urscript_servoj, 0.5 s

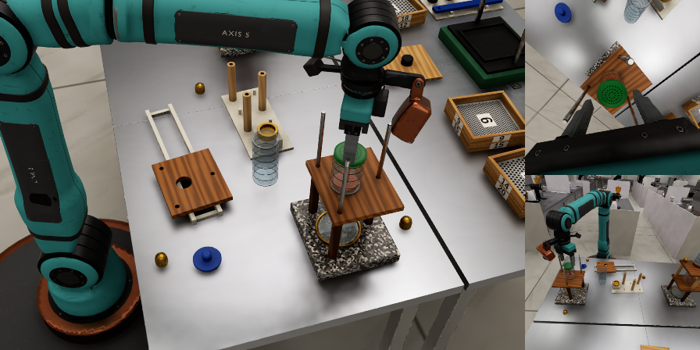R joints 38 -2 97 0 85 13, 517 -355 287, 0 0 -100, 77 64 0, 71. Base. Camera -37 -847 1008, 39 54 -75, 81 -59 0
servoj([0.6612, -0.0339, 1.6927, -0.0004, 1.4777, 0.2188])
rq_move(91)
set_base([0.000, 0.000, 0.0000])

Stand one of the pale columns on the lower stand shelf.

servoj([0.5834, -0.0719, 1.6058, -0.0006, 1.6049, 0.2966])
rq_move(168)
